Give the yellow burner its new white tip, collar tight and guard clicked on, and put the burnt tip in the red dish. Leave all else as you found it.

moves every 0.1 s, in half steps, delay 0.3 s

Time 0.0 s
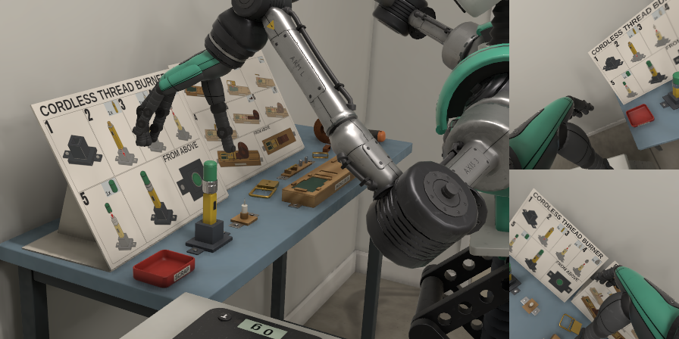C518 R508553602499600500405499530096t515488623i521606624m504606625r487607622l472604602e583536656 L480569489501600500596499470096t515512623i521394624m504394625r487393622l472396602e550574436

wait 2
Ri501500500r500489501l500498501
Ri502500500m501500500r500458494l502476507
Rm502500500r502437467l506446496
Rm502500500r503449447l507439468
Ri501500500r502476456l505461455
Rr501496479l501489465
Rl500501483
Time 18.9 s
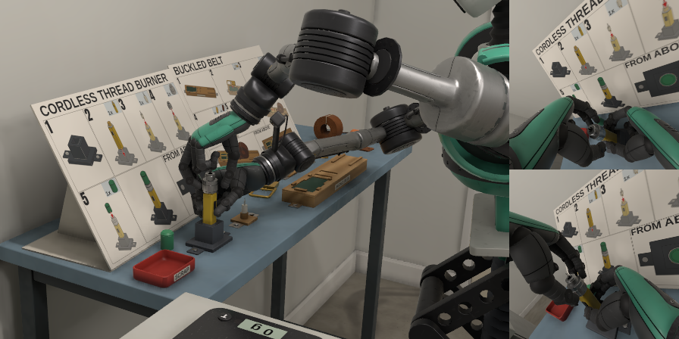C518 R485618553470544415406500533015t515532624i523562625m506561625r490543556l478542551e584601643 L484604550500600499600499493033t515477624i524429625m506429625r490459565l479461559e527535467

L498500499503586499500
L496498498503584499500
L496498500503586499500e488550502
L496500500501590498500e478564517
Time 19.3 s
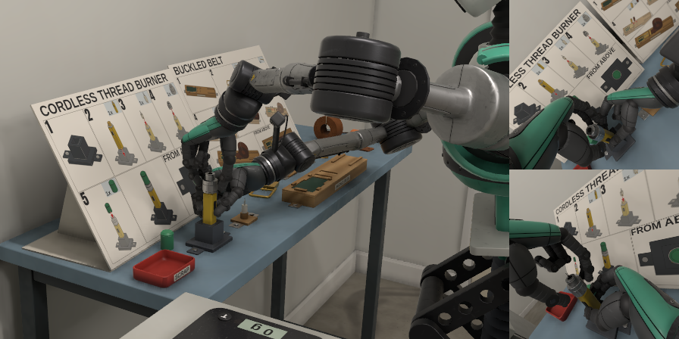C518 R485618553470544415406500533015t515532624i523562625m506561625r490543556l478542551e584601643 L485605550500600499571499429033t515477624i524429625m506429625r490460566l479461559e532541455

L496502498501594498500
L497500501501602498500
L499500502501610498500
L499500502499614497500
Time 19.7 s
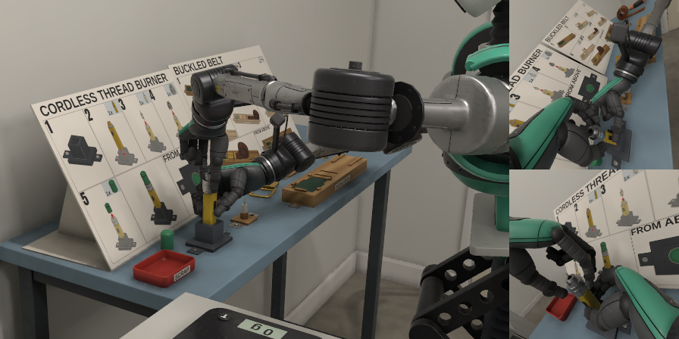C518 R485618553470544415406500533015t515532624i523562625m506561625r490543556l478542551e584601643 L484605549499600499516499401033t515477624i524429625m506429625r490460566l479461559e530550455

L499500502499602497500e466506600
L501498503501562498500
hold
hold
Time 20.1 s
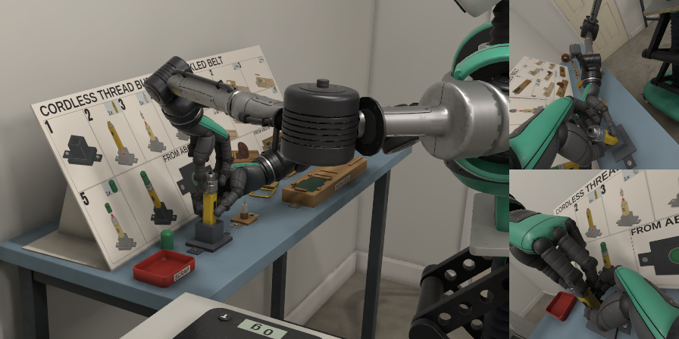C518 R484618553470544415406500533015t515532624i523562625m506561625r490543556l478542551e584601643 L484605549499600500443500418033t515477624i524429625m506429625r490460566l479461559e523556470

hold
L500500500497498501500t500497500i499503500m500503500
L499500502497496501500t500496500i499504500m500504500
L498500499500492500500m500504500
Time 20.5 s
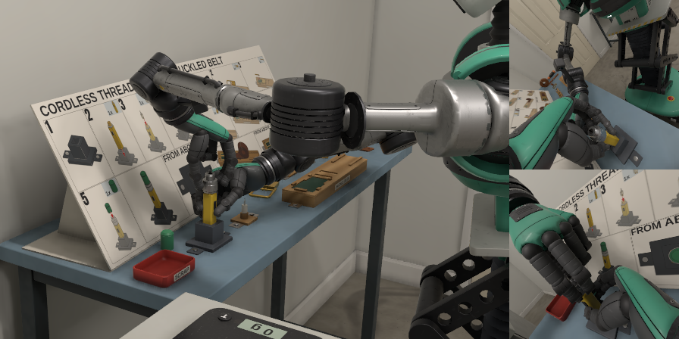C518 R485618553470544415406500533015t515532624i523562625m506561625r490543556l478542551e584602643 L484604550500600501423501436033t515477624i524429625m506429625r490460566l479461559e520556478

Rt498525490i498485494m500487494 L498500499500490500500t500497500i500504500m500505500
L501500498500484500500t500497500i500504500
L502500501500472500500t499500500i500499500m500499500
L501500498500436500500t501485496i499505498m500506497r500500499l500500499
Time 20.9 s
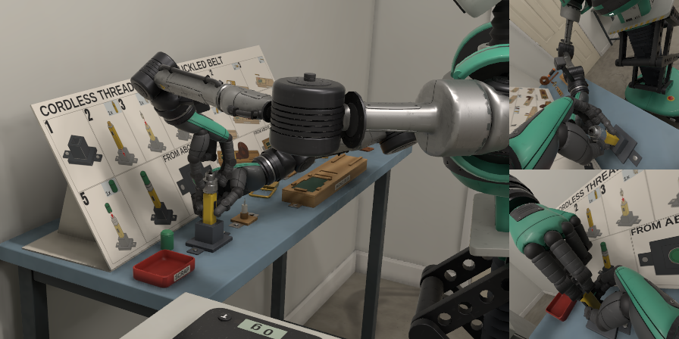C518 R485618553470544415406500533015t515532624i523562625m506561625r490543556l478542551e584602643 L484604550500600500425500434026t515474624i523433625m506433625r490460566l479461559e520556478

L501500498500402500500t504471489i498513496m499513494r500500497l500500497e533490412
L503498499502388501500t506462483i498518494m499518492l501500497
L504498500502388501500t506465484r500500497e541466426
Rt498526489m499486494 L504498500503396499500i498519494m500517493r500500497l501499498
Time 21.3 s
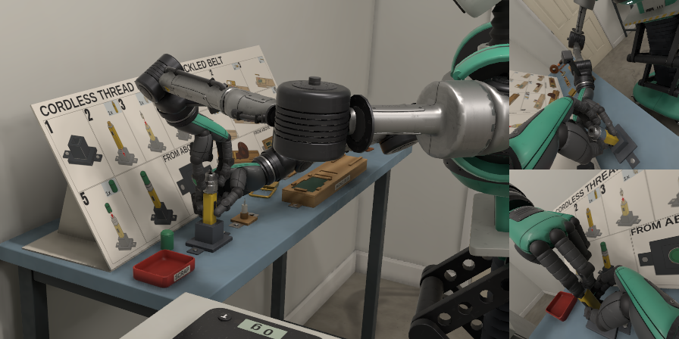C518 R484618553470544415406500533015t515532624i523562625m506561625r490543556l478542551e584601643 L484605550500600499443499418022t514472624i523435625m506435625r490460566l478461559e522556471

L504498502503404499500t506469486i497517494m500516493l501500498
L504500502502410501500t506475490i498513496m499513495r500500497l500500498e519464480
L504500502500412500500t506479493i498511497m499511496r500500497l500500498
Rt499528489 L504500502500412500500t506484495i499508497m499508497l500500498e500462515
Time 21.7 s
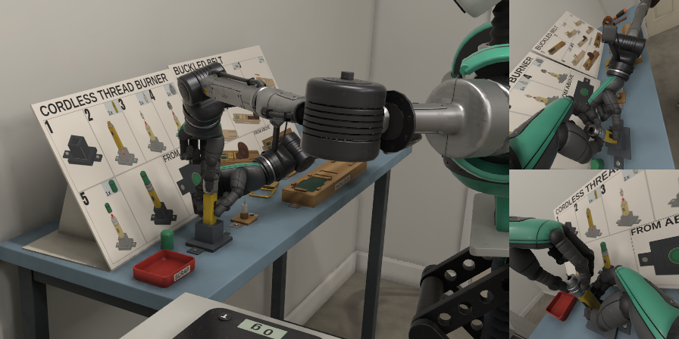C518 R485618553470544415406500533015t515532624i523562625m506561625r490543556l478542551e584601643 L484605549500600499518499402018t513469623i524436625m506436624r490460562l479460556e530551455

L501500503498408499500t505488497i498507498m500507498r500499498l500499498
L501500503498398499500t505490497i498506498m500505498l500499498
R500504500 L501500503497386501500m500506498r500499499e465474574
L501500503497378501500t504486496i499508498m500507498r499499499l500499499
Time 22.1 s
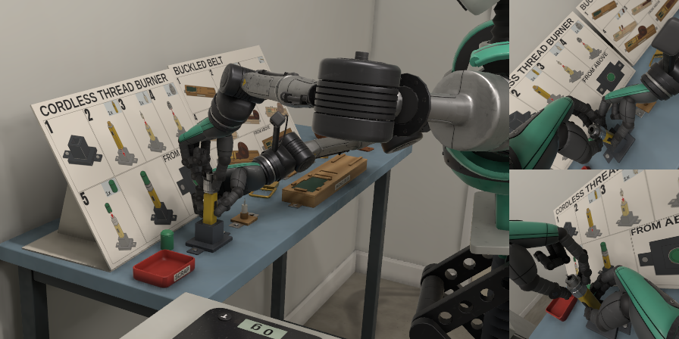C518 R485618553470544415406500533015t515532624i523561625m506561625r490543556l478542551e584601643 L484605549501600501573500431018t513469623i524435625m506436625r490460559l479460553e532544454

L499500502497376501500t503483495i499510497m500508497e462478614
Rt499527489 L498500504498376499500t503479493i498512496m500509496r499499499
L498500504496374498500r500498499e474500617
Re499502502 L499500502496374498500e486496615
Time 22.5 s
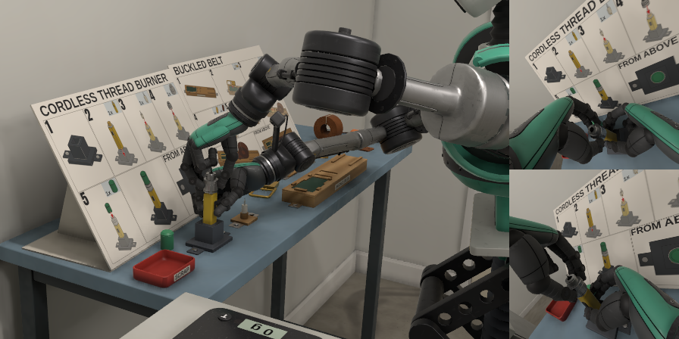C518 R485618553470544415406500533015t515532624i523562625m506561625r490543556l478542551e584601643 L484604549501600501600499502019t515470624i523435625m506437625r490459557l478459551e526539467

Re499502502 L499500502496374498500m500509497e502478613
L499498502496374498500e509478605
L499498502497382501500e510492586
L497498501497424501500
